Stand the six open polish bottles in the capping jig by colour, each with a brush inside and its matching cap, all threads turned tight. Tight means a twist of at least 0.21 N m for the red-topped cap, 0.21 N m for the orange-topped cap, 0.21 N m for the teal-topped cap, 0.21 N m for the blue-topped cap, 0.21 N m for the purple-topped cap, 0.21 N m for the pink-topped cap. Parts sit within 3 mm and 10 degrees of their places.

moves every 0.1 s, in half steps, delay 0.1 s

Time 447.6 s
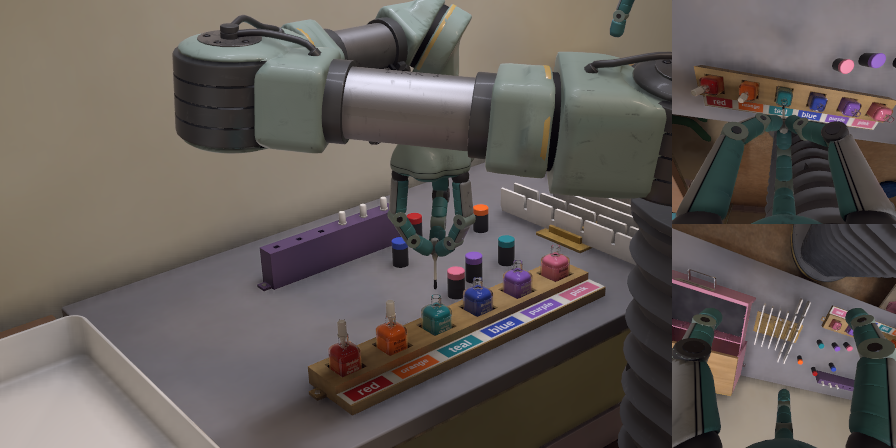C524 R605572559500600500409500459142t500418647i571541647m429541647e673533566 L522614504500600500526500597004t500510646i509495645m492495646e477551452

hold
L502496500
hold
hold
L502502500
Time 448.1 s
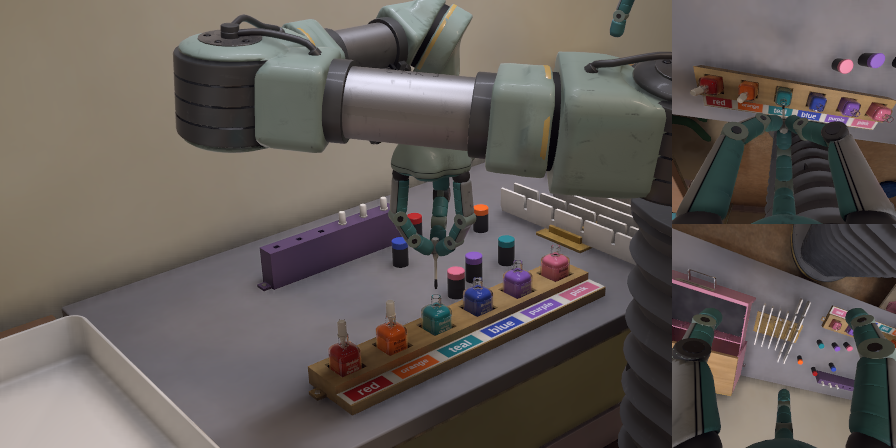C524 R605572559500600500409500459142t500418647i571541647m429541647e673533566 L522614505500600500526500597004t500510646i509495645m492495646e477551452

L502508500
L502520500
L502532500
L502540498
L502542498
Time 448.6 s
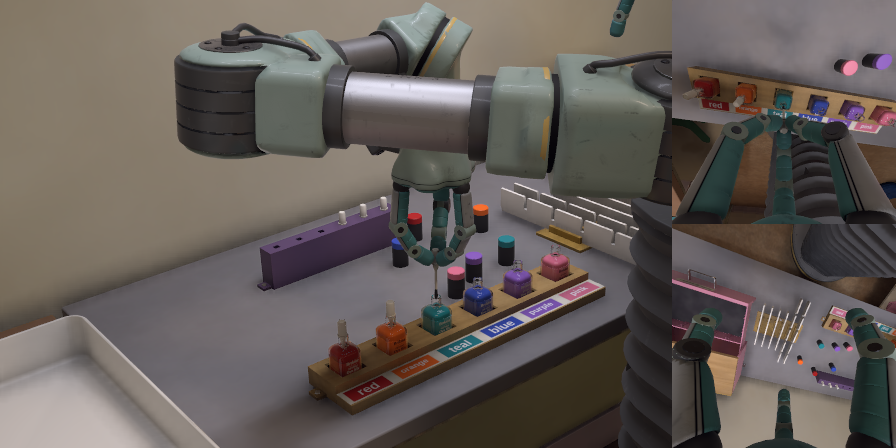C524 R605572559500600500409500459142t500418647i571541647m429541647e673533566 L522620505500600500526500597004t500510646i509495645m492495646e477554452

L502542498
L502540498
L502532498
L500518500
hold
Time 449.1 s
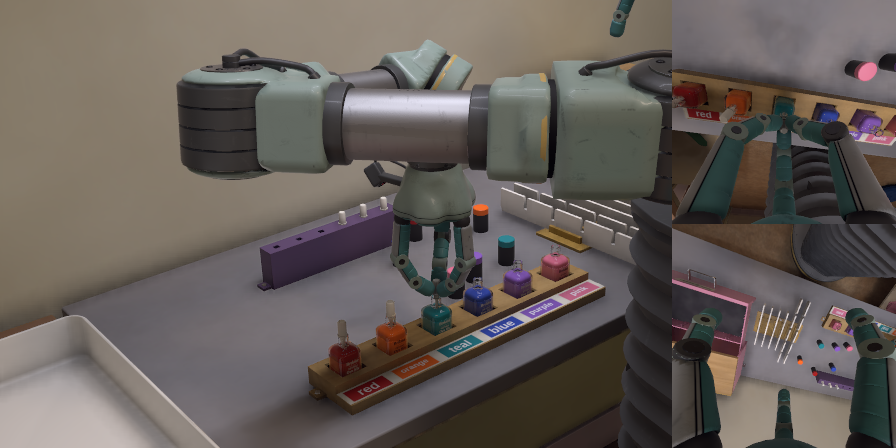C524 R605572559500600500409500459142t500418647i571541647m429541647e673533566 L522628505500600500526500597004t500510646i509495645m492495646e476559453

L502500500
hold
Lt500490495i487507492m512507493
hold
Lt500493496i490506494m509505495
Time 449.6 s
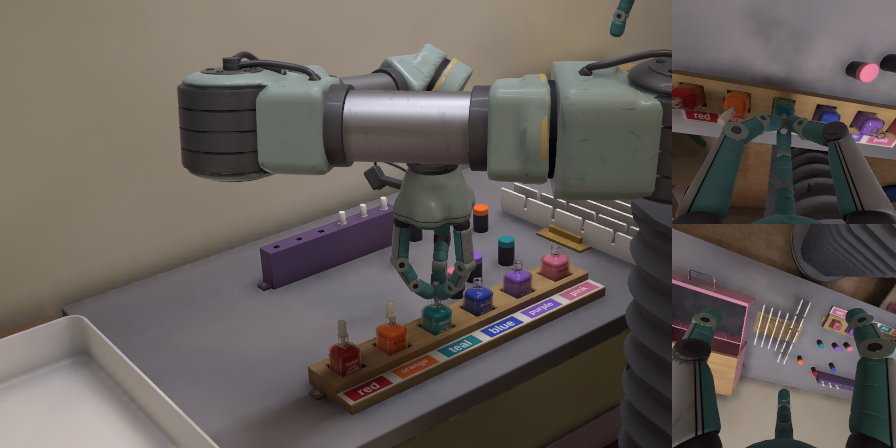C524 R605572559500600500409500459142t500418647i571541647m429541647e673533566 L522629505500600500526500597004t500510645i509495645m492495646e476559453

Lt500498499i497502499m503502499
L502496498t500501500i501500500m499500500
Lt500502500i502499500m498499500
L502494500t500503500i503499500m497498500
L502476500t500504500i503498500m497498500
